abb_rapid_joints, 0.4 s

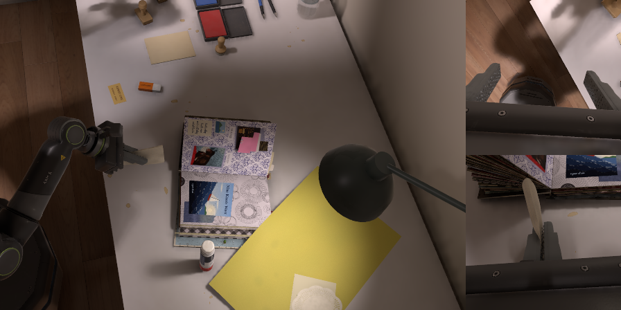R joints -14 20 121 -18 -79 59, 393 -440 828, 45 -56 -70, -80 -60 -4, 2. L joints 64 -12 56 -3 -111 31, 662 10 1000, 12 4 -99, 15 -99 -2, 110. Torso joints 740. Camera -114 -905 2083, 44 20 -87, 52 -85 7
T_ROB_R: MoveAbsJ [-14.0,19.6,120.5,-18.1,-79.0,59.4], vmax, fine, tool0;
T_ROB_R: g_MoveTo 1.8;
T_ROB_L: MoveAbsJ [64.3,-11.8,55.7,-2.9,-110.7,31.0], vmax, fine, tool0;
T_ROB_L: g_MoveTo 110.0;
Set_torso [740.0];

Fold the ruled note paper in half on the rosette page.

T_ROB_R: MoveAbsJ [-19.0,41.2,118.5,-4.2,-73.9,82.9], vmax, fine, tool0;
T_ROB_R: g_MoveTo 0.0;
T_ROB_L: MoveAbsJ [64.3,-11.6,55.6,-2.8,-110.7,30.9], vmax, fine, tool0;
